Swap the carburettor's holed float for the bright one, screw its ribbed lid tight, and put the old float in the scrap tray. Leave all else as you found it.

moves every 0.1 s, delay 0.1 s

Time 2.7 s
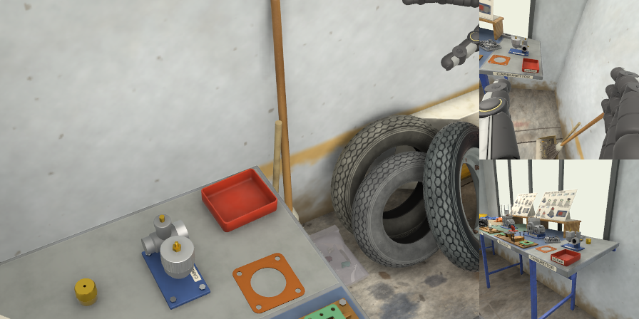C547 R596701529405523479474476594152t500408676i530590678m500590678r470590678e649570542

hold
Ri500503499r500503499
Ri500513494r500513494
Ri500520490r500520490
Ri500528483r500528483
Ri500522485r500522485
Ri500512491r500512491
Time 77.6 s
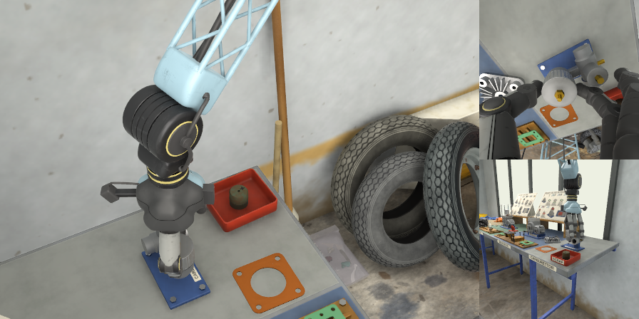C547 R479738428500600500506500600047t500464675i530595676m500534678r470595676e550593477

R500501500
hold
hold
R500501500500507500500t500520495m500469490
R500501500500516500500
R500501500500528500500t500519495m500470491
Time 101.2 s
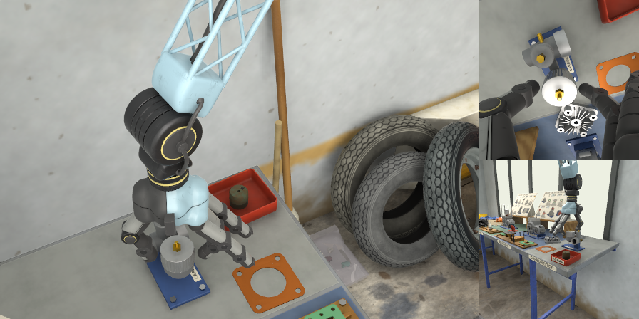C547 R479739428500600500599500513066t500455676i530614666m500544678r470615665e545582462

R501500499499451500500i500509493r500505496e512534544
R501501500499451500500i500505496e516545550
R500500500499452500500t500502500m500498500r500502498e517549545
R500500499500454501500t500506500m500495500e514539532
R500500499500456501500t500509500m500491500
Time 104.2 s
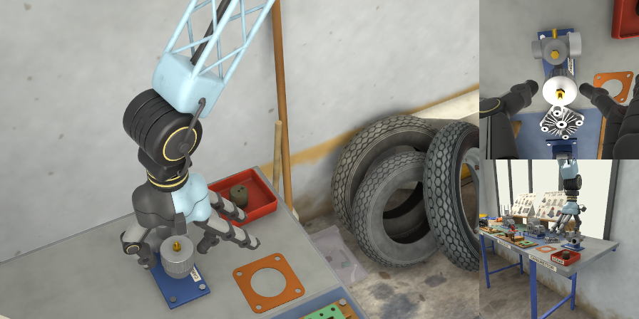C547 R479739428500600501592500538067t500454676i530621661m500544678r470621660e546585467

R501501500499450500500t500501500i500502498m500499500r500503497e515541544
R500501500499451500500t500504500m500496500e517543542
R500500501500454500500t500507500m500492500e512532527
R500499499500459501500t500510500m500490500
R500500499500472501500m500494500
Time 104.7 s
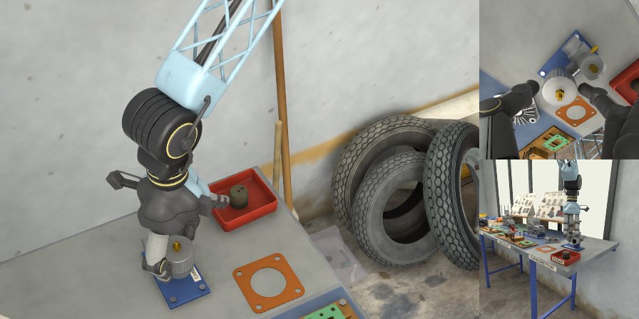C547 R479739428501600500532500595061t500456676i530624657m500541678r470621661e552602484

R500501500500486500500t500507499i500498502m500488497r500503498
R500500500t500515496i500493506m500472491r500499500
Rt500526491m500458483r500496503
Rt500528490i500492506m500455481r500492506
Rt500531490i500492506m500453480r500492506
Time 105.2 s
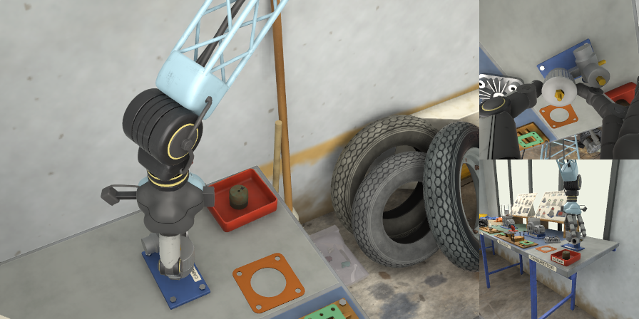C547 R479739428500600500506500600047t500464675i530619662m500535677r470619661e553603485

R500499499t500530490i500492506r500492506
R500499499500505500500i500492505r500492505
R500499499500514500500i500492505r500492505
R500499499500522500500t500529490i500492505r500492505
R500499499499525500500i500492505m500454480r500492505
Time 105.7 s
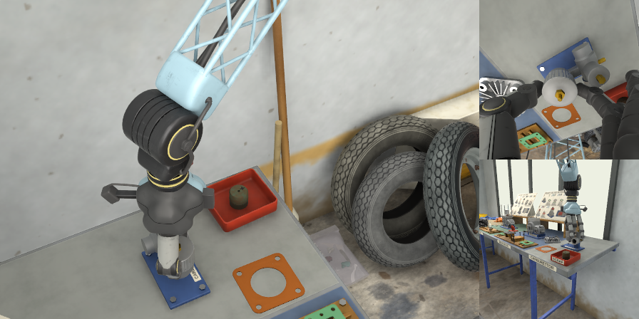C547 R479739428500600501514499599047t500465675i530607670m500535677r470607670e553603484

R500499499499526500500i500493504r500492504
R500499499500525500500
R500499499500525500500
R500499499500525500500i500498500r500497501
R500499499500525500500
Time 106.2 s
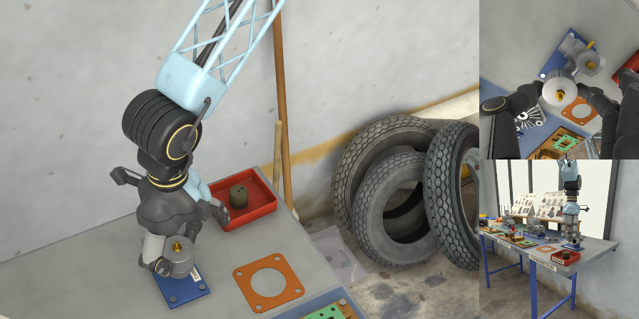C547 R479739428500600500555499584047t500465675i530599675m500535677r470597675e552601483

R500499499500525500500t500528490i500498501r500498501
R500499499500525500500i500497501m500454481
R500499499500525500500
R500499499500525500500
R500499499500525501500
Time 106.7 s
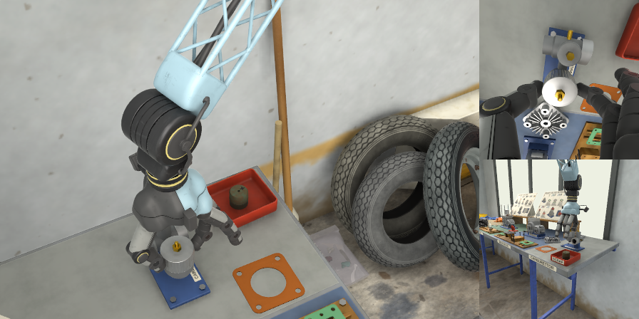C547 R479739428501600500585499553047t500465675i530595676m500535678r470595676e551599481

R500499499500525501500
R500499499500525500500
R500499498500525500500
R500499498500525500500
R500499498500525500500
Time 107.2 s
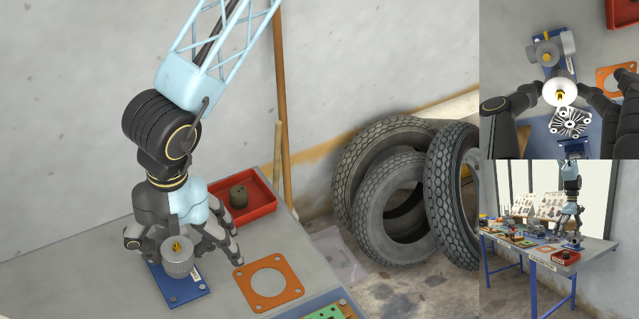C547 R479739428500600500599500512047t500465675i530594676m500535678r470595676e550596479

R500499498500525500500
R501499498500525500500
R501499498500525500500
R500499498500525501500
R500499498500525501500
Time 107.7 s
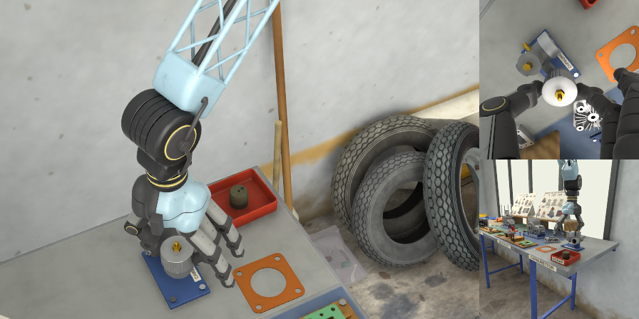C547 R479739428501600500595500468047t500465675i530594676m500535678r470595676e549594477

R500498498500521500500
R500499498499513500500
R500499498499506500500
hold
R500499498500501500500
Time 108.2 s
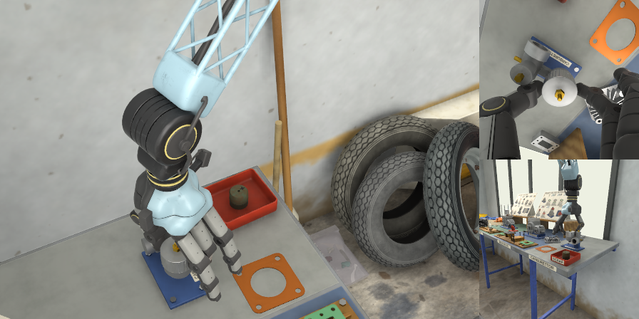C547 R479739428500600500582500443047t500465675i530594676m500534678r470595676e549592475

hold
hold
R500500500
hold
hold
hold
R500500500500500500500
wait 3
Rt500527491m500457483
R500499499500499500500t500513497m500478494
R500499498500497500500t500499500m500499500
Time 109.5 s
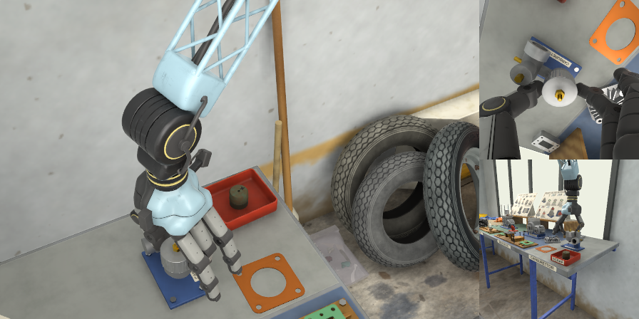C547 R479739428500600500582500442047t500465675i530594676m500535678r470595676e549592475

R500499498500497500500m500501500
R500499498500495501500
R500499499500482501500t500500499e503508509
R501499499500466500500m500501500
R501500501500457500500t500496500i500504498m500505500r500504498
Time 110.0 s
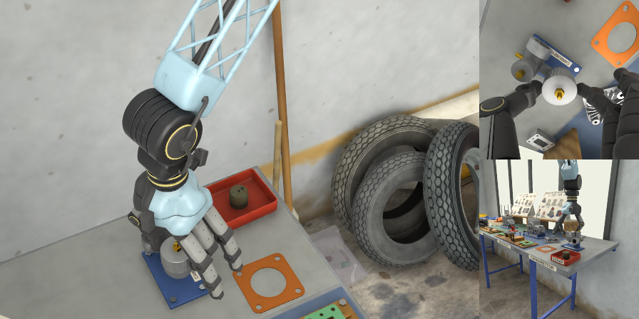C547 R479739428500600500588500453052t500462675i530594676m500537678r470595676e549593476

R500500500500455500500t500492501i500517491m500508500r500516491
R500501500500454500500t500491501i500520489m500506500r500520489
R500500500500454500500t500495501i500517490r500519488
R500500501500455500500i500514490r500515489
R501500500500455500500i500511492r500510492
